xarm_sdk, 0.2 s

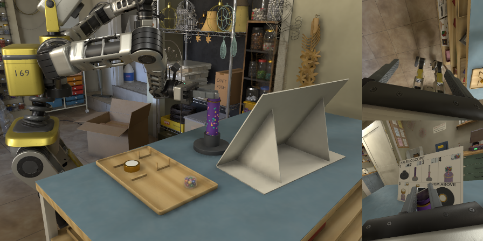R 534 -302 200, 73 -68 -1, -68 -73 -1, 25. L 404 169 313, 0 0 -100, 0 -100 0, 110. Base. Camera 119 -1213 441, 30 90 -32, 95 -31 2
right.set_servo_cartesian([534.4, -302.3, 200.1, -128.1, -89.5, -95.1])
right.set_gripper_position(196)
left.set_servo_cartesian([403.5, 168.5, 313.1, 179.9, -0.1, 0.1])
left.set_gripper_position(850)
base.move(0.0, 0.0, 0.0)

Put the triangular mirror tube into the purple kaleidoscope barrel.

right.set_gripper_position(381)
base.move(-0.1, 0.0, 0.0)
